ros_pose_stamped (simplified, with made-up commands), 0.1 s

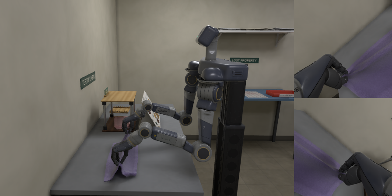R 542 -153 898, 15 1 -99, 99 6 15, 1, tips 14 34 125, 20 50 126, 4 51 126, -13 47 122, -28 49 109. L 544 242 898, 15 0 -99, -99 8 -15, 2, tips 15 -32 124, 22 -48 125, 5 -49 125, -13 -47 121, -27 -49 109. Base. Camera 376 1294 1508, 2 -97 -24, -100 -2 0
right_pose: {position: {x: 0.5416, y: -0.1526, z: 0.8982}, orientation: {x: 0.683, y: 0.726, z: 0.054, w: 0.054}}
right_gripper: {position: 0.0013}
right_thumb: {thumb_x: 0.0135, thumb_y: 0.0342, thumb_z: 0.1248}
right_index: {index_x: 0.0199, index_y: 0.0501, index_z: 0.1255}
right_middle: {middle_x: 0.0045, middle_y: 0.0509, middle_z: 0.1258}
right_ring: {ring_x: -0.0128, ring_y: 0.0468, ring_z: 0.1220}
right_little: {little_x: -0.0279, little_y: 0.0492, little_z: 0.1093}
left_pose: {position: {x: 0.5437, y: 0.2418, z: 0.8978}, orientation: {x: -0.678, y: 0.731, z: -0.050, w: 0.054}}
left_gripper: {position: 0.0021}
left_thumb: {thumb_x: 0.0146, thumb_y: -0.0315, thumb_z: 0.1243}
left_index: {index_x: 0.0224, index_y: -0.0482, index_z: 0.1250}
left_middle: {middle_x: 0.0046, middle_y: -0.0491, middle_z: 0.1249}
left_ring: {ring_x: -0.0126, ring_y: -0.0473, ring_z: 0.1211}
left_little: {little_x: -0.0272, little_y: -0.0490, little_z: 0.1091}
base: {forward: 0.0000, left: 0.0000, turn_left: 0.000}

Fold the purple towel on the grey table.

right_pose: {position: {x: 0.5565, y: -0.1538, z: 0.9329}, orientation: {x: 0.681, y: 0.724, z: 0.076, w: 0.080}}
right_gripper: {position: 0.0003}
right_thumb: {thumb_x: 0.0170, thumb_y: 0.0563, thumb_z: 0.1170}
right_index: {index_x: 0.0194, index_y: 0.0362, index_z: 0.1203}
right_middle: {middle_x: 0.0048, middle_y: 0.0450, middle_z: 0.1230}
right_ring: {ring_x: -0.0127, ring_y: 0.0470, ring_z: 0.1215}
right_little: {little_x: -0.0277, little_y: 0.0500, little_z: 0.1092}
left_pose: {position: {x: 0.5583, y: 0.2401, z: 0.9318}, orientation: {x: -0.676, y: 0.729, z: -0.076, w: 0.082}}
left_gripper: {position: 0.0000}
left_thumb: {thumb_x: 0.0168, thumb_y: -0.0527, thumb_z: 0.1173}
left_index: {index_x: 0.0202, index_y: -0.0381, index_z: 0.1206}
left_middle: {middle_x: 0.0047, middle_y: -0.0440, middle_z: 0.1228}
left_little: {little_x: -0.0275, little_y: -0.0492, little_z: 0.1091}
base: {forward: -0.0001, left: 0.0000, turn_left: 0.000}
